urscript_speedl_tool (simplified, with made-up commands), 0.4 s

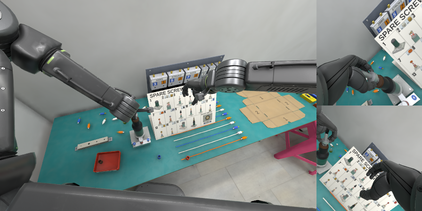R 130 369 324, 0 100 0, -44 0 90, 40, tips 12 13 105, 20 66 105, 5 65 105, -8 34 56, -18 33 50. L -114 462 306, 0 100 -2, 26 -2 -97, 21, tips 11 -22 104, 20 -56 105, 5 -56 105, -9 -36 47, -18 -35 43. Base. Head 4 52. Camera 700, 0 79 61, 100 0 0

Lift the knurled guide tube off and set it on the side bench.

right: speedl(in_tool([0.003, 0.002, 0.000, 0.00, 0.00, 0.00]), a=5)
right: rq_move(129)
right: set_thumb([0.000, 0.000, 0.000])
right: set_index([0.000, 0.000, 0.000])
right: set_middle([0.000, 0.000, 0.000])
right: set_ring([0.000, 0.000, 0.000])
right: set_little([0.000, 0.000, 0.000])
left: speedl(in_tool([-0.007, 0.000, -0.012, 0.00, -0.02, 1.98]), a=5)
left: rq_move(237)
left: set_thumb([0.000, 0.000, 0.000])
left: set_index([0.000, 0.000, 0.000])
left: set_middle([0.000, 0.000, 0.000])
left: set_ring([0.000, 0.000, 0.000])
left: set_little([0.000, 0.000, 0.000])
set_base([0.000, 0.000, 0.000])
set_head([0.00, 0.00])
